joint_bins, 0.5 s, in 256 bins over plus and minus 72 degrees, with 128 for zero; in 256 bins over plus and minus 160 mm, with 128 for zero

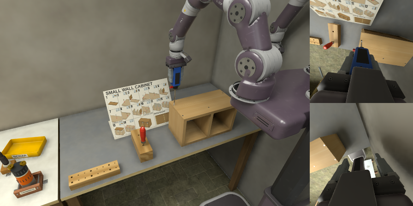R joints 15 7 50 94 0 29 -3, 378 -276 1178, 0 0 -100, -20 -98 0, 80. L joints 10 29 29 87 -1 37 -9, 455 263 1180, -4 0 -100, 1 -100 0, 46. Torso joints 987. Base. Camera -353 691 1659, 77 -29 -57, -37 -93 -2

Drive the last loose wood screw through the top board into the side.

128 128 128 128 128 128 128 218 128 128 128 128 128 128 128 99 128 128 128 128
